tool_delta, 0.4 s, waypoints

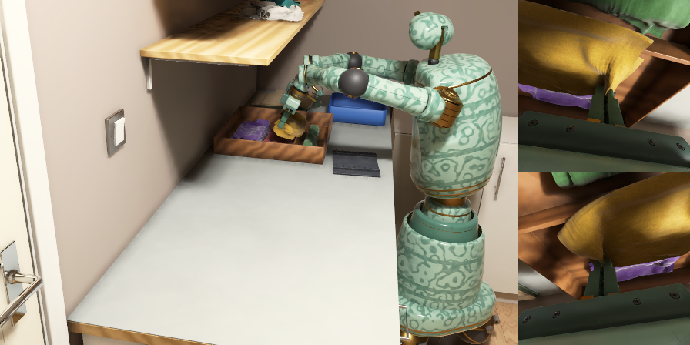R 131 644 2132, -40 91 8, -19 0 -98, 3. L 103 647 1976, -40 91 8, -19 0 -98, 4. Base. Camera 740, 1 39 92, 100 -3 0

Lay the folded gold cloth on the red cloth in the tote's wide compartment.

R485499539501503500501 L483501538500503500501 B500500500
